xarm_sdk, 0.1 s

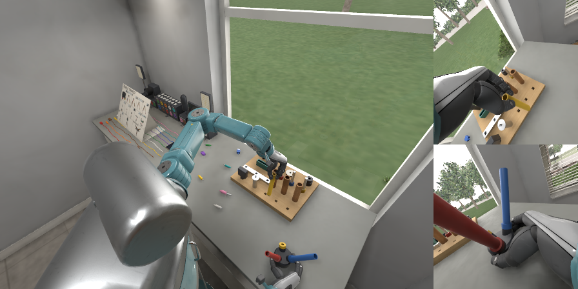R 458 156 17, -3 93 -37, 100 3 0, 60, tips 15 9 124, 24 85 125, 7 83 125. L 429 391 218, -9 -14 -99, -86 -49 15, 10, tips 15 -33 124, 24 -57 125, 6 -60 125. Base. Camera 286 -167 863, -11 75 -65, 99 9 -6
right.set_servo_cartesian([458.3, 156.3, 16.9, 179.7, -68.6, 92.1])
right.set_gripper_position(536)
right.move_thumb(14.8, 8.8, 124.3)
right.move_index(23.6, 85.2, 125.4)
right.move_middle(6.9, 83.5, 125.1)
left.set_servo_cartesian([429.0, 391.1, 217.7, 171.6, -4.5, -59.5])
left.set_gripper_position(86)
left.move_thumb(15.3, -33.5, 124.0)
left.move_index(23.8, -56.5, 125.3)
left.move_middle(6.3, -59.9, 125.3)
base.move(0.0, 0.0, 0.0)

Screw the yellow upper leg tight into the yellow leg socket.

right.set_servo_cartesian([458.4, 156.0, 17.0, 179.7, -68.6, 92.1])
right.set_gripper_position(404)
right.move_thumb(15.8, 28.9, 122.3)
right.move_index(22.8, 76.1, 125.2)
right.move_middle(6.7, 73.5, 123.2)
left.set_servo_cartesian([440.0, 347.8, 230.1, 165.1, -4.6, -39.9])
left.set_gripper_position(0)
left.move_thumb(15.3, -44.5, 121.0)
left.move_index(23.0, -52.2, 123.4)
left.move_middle(6.3, -53.9, 122.3)
